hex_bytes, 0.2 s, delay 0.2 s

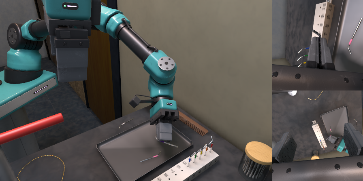R -110 130 303, -13 99 -5, -41 -1 91, 94. L 84 437 439, 0 50 -86, -31 82 48, 2. Camera 530, 0 53 85, 100 0 0

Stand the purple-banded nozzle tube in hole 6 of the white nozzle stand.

8018008008008008000117E27C387E9597E636CFF1
